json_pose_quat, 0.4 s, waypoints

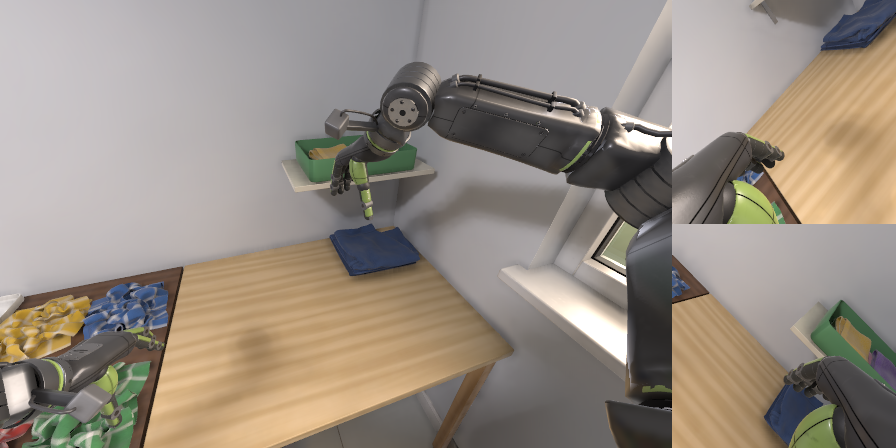R 537 -198 1227, 2 0 -100, 98 21 2, 96, tips 15 -11 124, 21 104 125, 4 104 125, -12 105 122, -28 103 103. L 434 218 1008, 11 -4 -99, -94 32 -11, 96, tips 15 10 124, 21 -104 125, 4 -104 126, -13 -105 122, -28 -103 103. Base. Head -18 32. Camera 109 -27 1462, 80 -26 -53, -31 -95 0
{"right": {"position": [0.537, -0.198, 1.227], "rotation": [0.007, 0.627, 0.779, 0.007], "gripper": 0.096, "thumb": [0.015, -0.011, 0.124], "index": [0.021, 0.104, 0.125], "middle": [0.004, 0.104, 0.125], "ring": [-0.012, 0.105, 0.122], "little": [-0.028, 0.103, 0.103]}, "left": {"position": [0.434, 0.218, 1.008], "rotation": [0.031, -0.581, 0.812, -0.049], "gripper": 0.096, "thumb": [0.015, 0.010, 0.124], "index": [0.021, -0.104, 0.125], "middle": [0.004, -0.104, 0.126], "ring": [-0.013, -0.105, 0.122], "little": [-0.028, -0.103, 0.103]}, "base": [0.000, 0.000, 0.000], "head": [-0.314, 0.559]}

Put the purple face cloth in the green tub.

{"right": {"position": [0.508, -0.199, 1.187], "rotation": [0.016, 0.632, 0.774, 0.022], "thumb": [0.015, -0.010, 0.124], "middle": [0.004, 0.105, 0.125]}, "left": {"position": [0.429, 0.216, 1.011], "rotation": [0.031, -0.585, 0.809, -0.048], "index": [0.021, -0.103, 0.125]}, "head": [-0.314, 0.561]}
